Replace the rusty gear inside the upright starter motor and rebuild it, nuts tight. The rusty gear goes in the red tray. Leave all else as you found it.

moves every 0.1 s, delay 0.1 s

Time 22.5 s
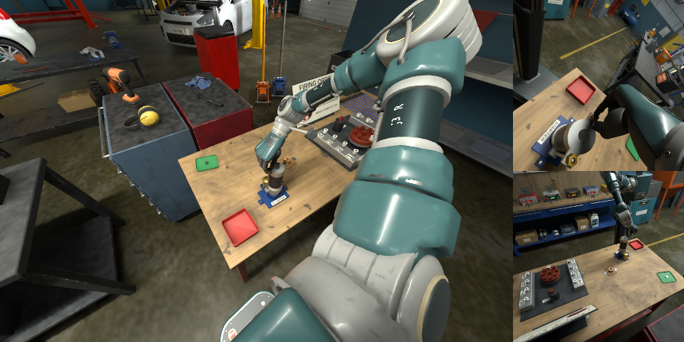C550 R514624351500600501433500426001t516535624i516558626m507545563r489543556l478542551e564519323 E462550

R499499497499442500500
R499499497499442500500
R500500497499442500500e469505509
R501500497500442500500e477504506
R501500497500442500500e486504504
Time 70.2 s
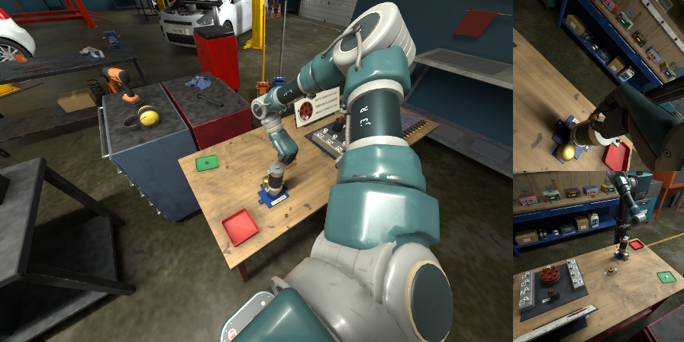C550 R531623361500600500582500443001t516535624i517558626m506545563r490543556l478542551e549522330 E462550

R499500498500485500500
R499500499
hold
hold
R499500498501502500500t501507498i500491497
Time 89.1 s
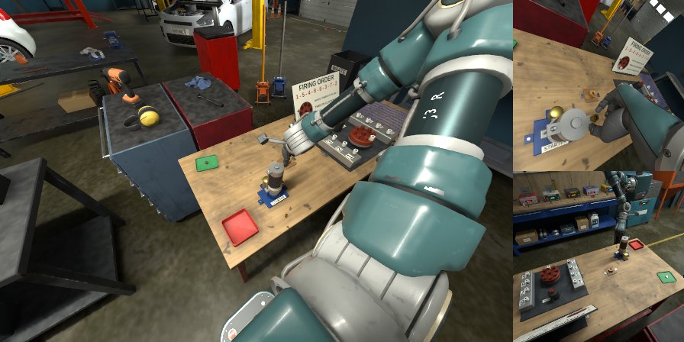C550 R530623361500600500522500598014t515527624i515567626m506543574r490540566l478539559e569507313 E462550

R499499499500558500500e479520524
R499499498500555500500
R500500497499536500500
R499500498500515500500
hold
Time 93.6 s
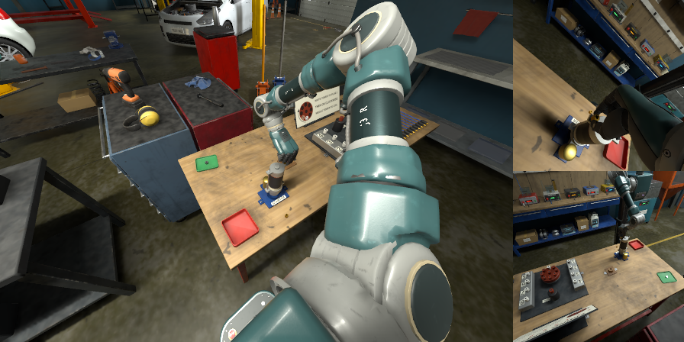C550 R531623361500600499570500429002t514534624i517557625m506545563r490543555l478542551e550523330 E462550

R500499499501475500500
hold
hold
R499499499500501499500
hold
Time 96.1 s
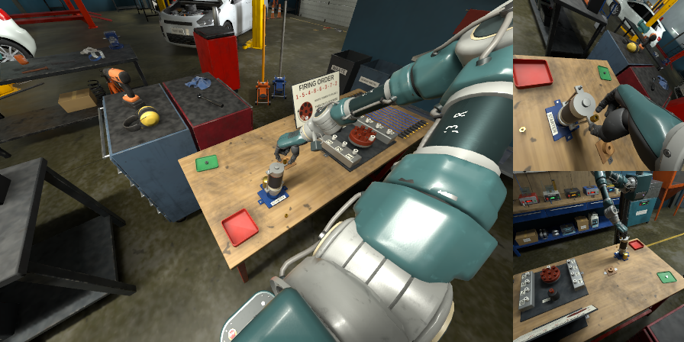C550 R529623361500600499413500550013t515527625i515567625m506544574r490540566l479539559e582513307 E462550

R501500500501557499500
R501500499501557499500
R500500499501557499500e478494513
R501500499501557500500e475499518
R501500499501557499500
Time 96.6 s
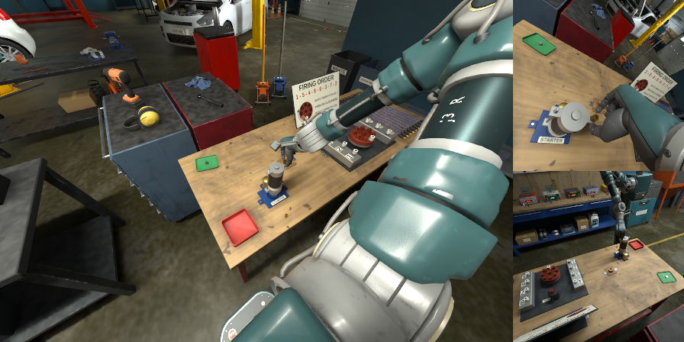C550 R530623361500600500484500599013t515527625i515567625m506544574r490540566l479539559e576507309 E462550

R500500499500557500500e470507524
R499500498500557500500
R499499499500557500500
R499500497500546500500
R499499498500525500500
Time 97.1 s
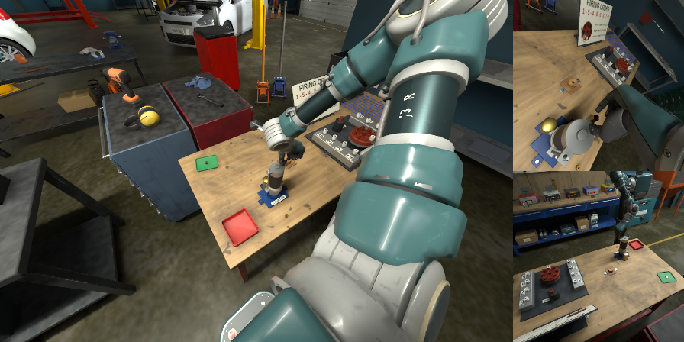C550 R531623361500600500574500568013t515527625i515567625m506544574r490540566l479539559e561511320 E462550

hold
hold
hold
Rt500504500i500499501
R499500499t500506500i500497501
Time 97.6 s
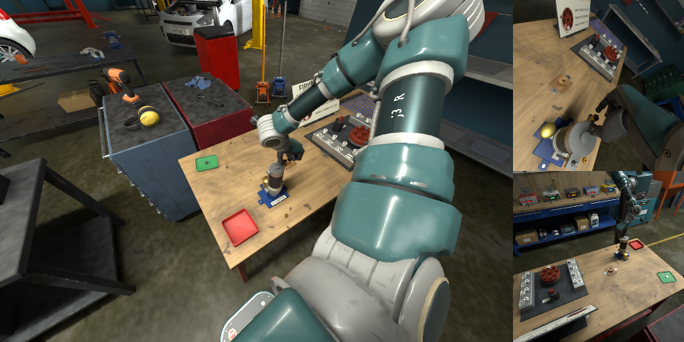C550 R531623361500600500582500558013t515527625i515567625m506544574r490540566l479539559e558512322 E462550

Ri500496500
Rt500506500i501493500
Rt500505500i501493500
Rt500501500i501494500
Rt500500499i501493499
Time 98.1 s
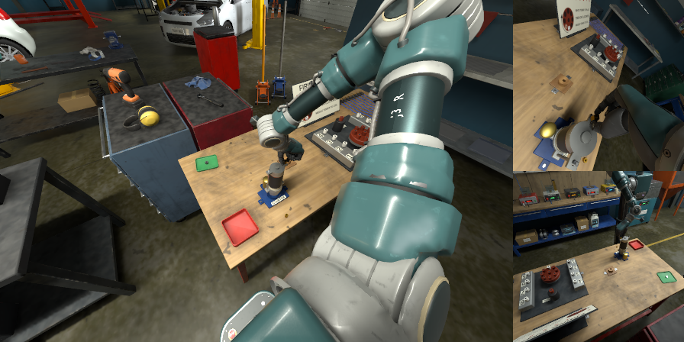C550 R531623361500600500581500558003t515533625i516560626m506544574r490540566l479539559e558512322 E462550

Rt500505499i500496499
Rt501511497i501492497m500500498r500500499l500500499
Rt502517495i502488495m500500497r500500497l501500497
Rt502518494i503486495m500500497
R500498499m500500497r500500497l501501497
R500498499500496500500i502486495m500500497r500500497l501501497
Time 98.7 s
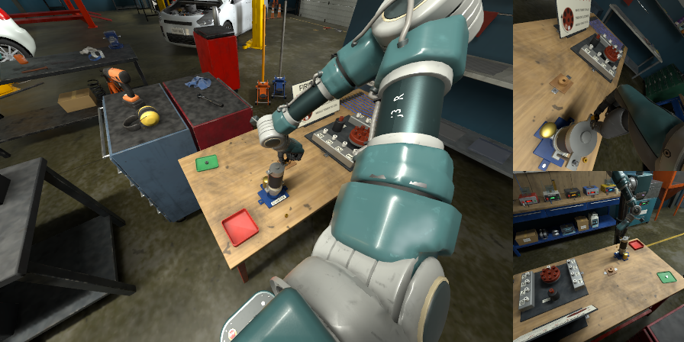C550 R531623361500600500582500558001t515535625i516557625m506544572r490540564l479539557e558512322 E462550

R500498500500479500500m500500497r500500497
R501498500500459500500m500500497r500500497l500500498
R501497499500447500500m500500497r500500497l500500498e536494478
R500497499501444500500e534492475
R499498500501444499500m500500497r500501498l500501498
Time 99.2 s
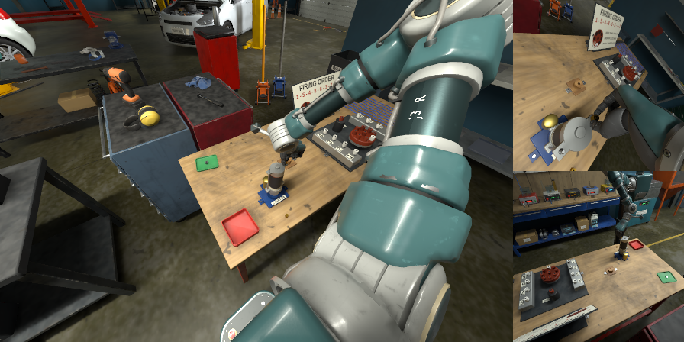C550 R531623361500600499547501588001t515534625i516557625m507544567r490540559l479540554e568511317 E462550

R499497500501444499500e525494477
R500497499501444500500
R500497499500444500500m500501498r499501499l500501499
R500497499500444500500
R499497499500443500500
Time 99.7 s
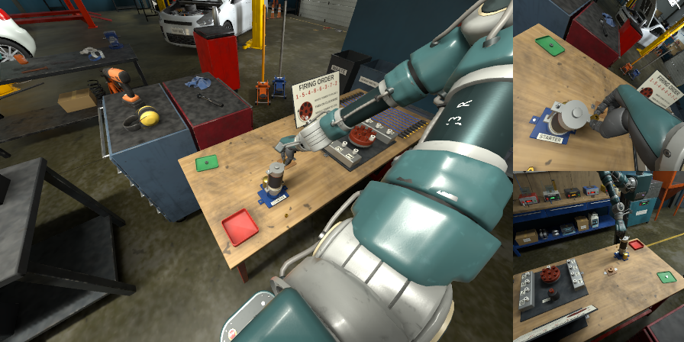C550 R529623361500600500455500589001t516534625i516557626m507544564r490541557l479541552e579509307 E462550

R499496499500443501500t500516495m500500499r500501499e510518505
R499496499500444501500e507523511
R500496499500444500500e503527516
R499497499500444500500e496528521
R499497499500443500500
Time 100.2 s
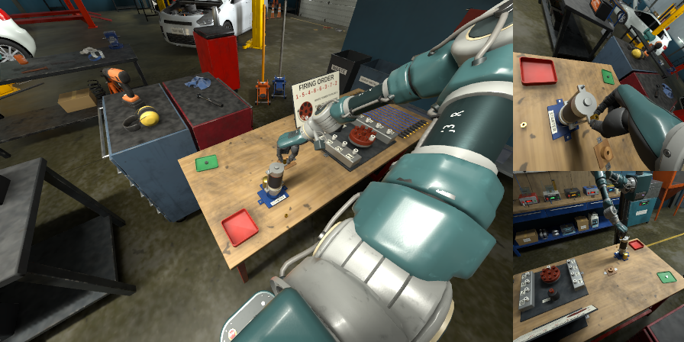C550 R529623361500600500401500513001t516535625i516557626m507545563r490542556l478542551e582517310 E462550

R500496499499443500500
R500496499499444500500
R499497498499444501500
R499497498500444501500
R499497498500444501500
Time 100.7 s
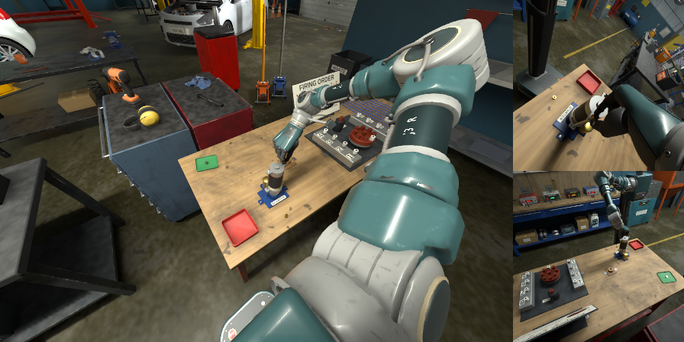C550 R530623361500600500433500426001t515536625i516559626m507545563r490542556l478542551e572527322 E462550

R499498497500444500500
R499498497499444500500
R500498497499444500500i503483494r500501499
R500498497500445500500
R500499497501445500500
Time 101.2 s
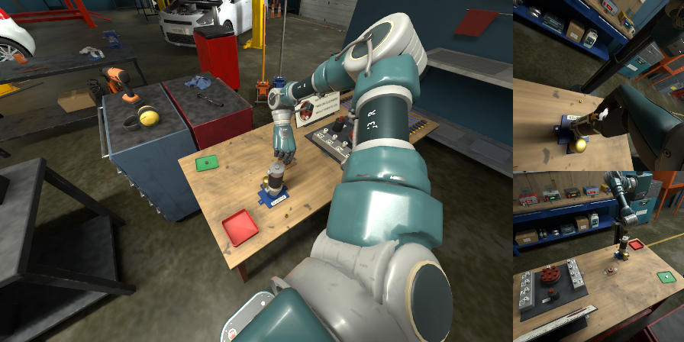C550 R531622361499600499523500403001t515536625i516559626m507545563r490542556l478542551e555526330 E462550

R500499498500447499500
R500498498500458499500
R501498498500471499500
R501498498500479500500
R501497498500482500500
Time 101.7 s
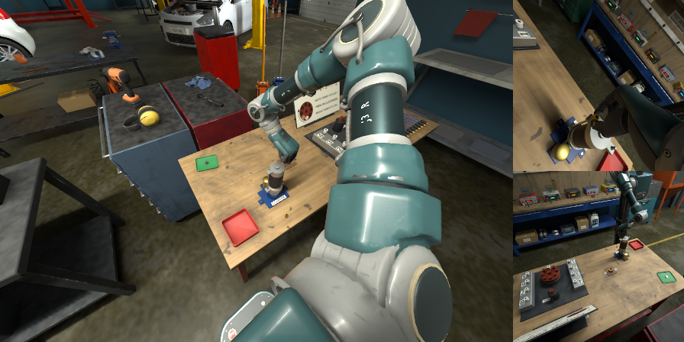C550 R531622361500600500587500451001t514535625i516558626m507545563r490543556l478542551e548519329 E462550

R500495498500488500500
R500493498
R500493498
R500493499
R500495499
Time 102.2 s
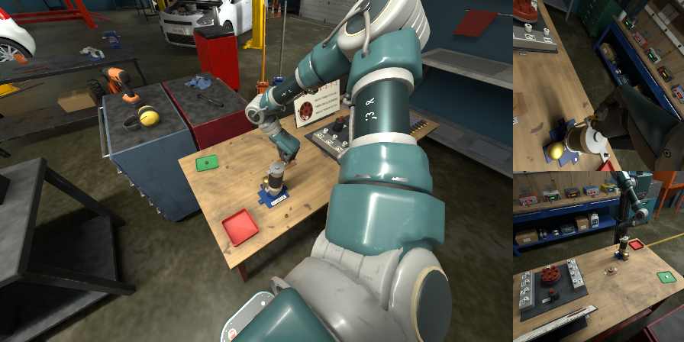C550 R531620361500600499593500464001t514535625i516558626m507545563r490543556l478542551e549517328 E462550

hold
R500499498
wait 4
R500499497
hold
Rt503515495i502485494
